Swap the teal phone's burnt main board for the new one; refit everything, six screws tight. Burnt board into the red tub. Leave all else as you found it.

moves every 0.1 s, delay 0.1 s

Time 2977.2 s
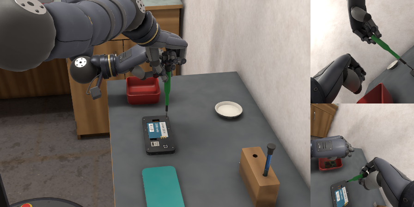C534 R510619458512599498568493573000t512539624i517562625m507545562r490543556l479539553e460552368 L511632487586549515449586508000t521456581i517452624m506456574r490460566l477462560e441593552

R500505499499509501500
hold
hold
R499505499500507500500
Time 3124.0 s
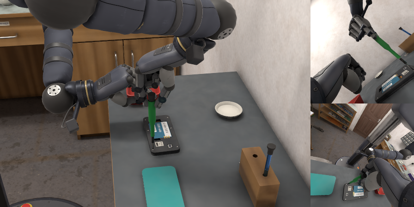C534 R501617427494600502404493527002t514535623i516559626m506545562r490543556l479539553e472543379 L501632456585549521449586505000t521456581i517452624m506456574r490460566l477462560e436596520

R500505499500513500500
R500505499500510500500
hold
hold
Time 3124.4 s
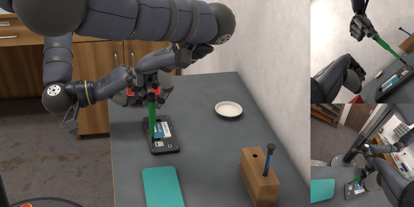C534 R501617427494600503410493543002t513535623i516559626m506545562r490543556l479539553e470544376 L501632456585549521449586505000t521456581i517452624m506456574r490460566l477462560e436596520

hold
R499505499500504500500e499499497
R499505498500508500500
R499505498500512501500
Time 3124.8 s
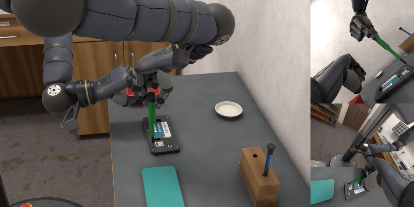C534 R501617427494600503411493546002t513535623i516559626m506545562r490543556l479539553e469544375 L501632456585549521449586505000t521456581i517452624m506456574r490460566l477462560e436596520

R500505499500514501500
R499505499499513500500
R499505499499510500500
hold
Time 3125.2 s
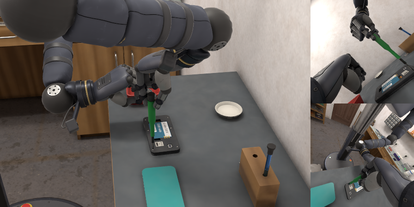C534 R501617427494600504421493561001t512536623i516559626m506545562r490543556l479539553e467544371 L501632456585549521449586505000t521456581i517452624m506456574r490460566l477462560e436596520

hold
hold
R501503500
R501502500
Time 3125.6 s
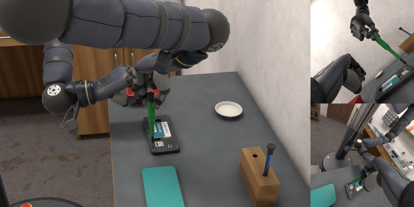C534 R501617427494600504424493564001t512536623i516559626m506545562r490543556l479539553e466544370 L501632456585549521449586505000t521456581i517452624m506456574r490460566l477462560e436596520

R502501501
R502500501
R501498501
R500496500
